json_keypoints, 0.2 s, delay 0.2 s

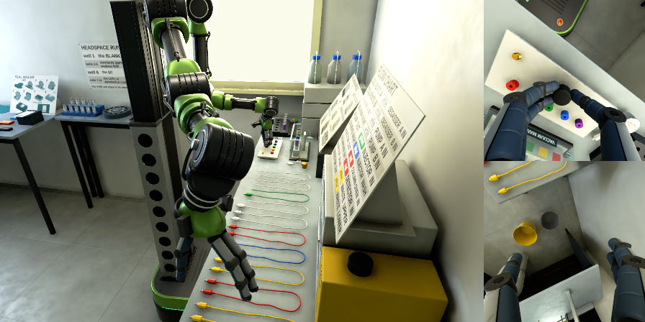R 341 -878 322, 17 -27 -95, 91 -33 26, 126, tips 0 -75 146, 12 74 147, -12 74 147. L 358 297 47, 0 -1 -100, -42 91 -1, 16, tips 0 16 144, 12 -16 146, -12 -19 146. Base. Camera 458 -1247 757, -13 87 -47, 99 13 -3
{"right": {"points": [321.0, -846.2, 436.0, 274.9, -854.4, 303.5, 407.7, -902.6, 340.9], "thumb": [0.0, -74.8, 145.6], "index": [11.5, 73.6, 146.7], "middle": [-11.5, 73.6, 146.7]}, "left": {"points": [357.9, 297.5, 167.2, 350.1, 313.0, 47.1, 365.3, 280.0, 47.3], "thumb": [0.0, 15.7, 144.1], "index": [11.5, -16.1, 145.5], "middle": [-11.5, -19.4, 146.0]}, "base": [0.0, 0.0, 0.000]}

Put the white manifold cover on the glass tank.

{"right": {"points": [321.1, -846.1, 435.8, 275.1, -854.4, 303.3, 407.8, -902.6, 340.8]}, "left": {"points": [354.2, 305.2, 236.0, 361.3, 309.1, 115.8, 373.7, 291.9, 117.9], "thumb": [0.0, -13.0, 128.5], "index": [11.5, 6.9, 135.5], "middle": [-11.5, 6.7, 135.0]}, "base": [0.0, 0.1, 0.000]}
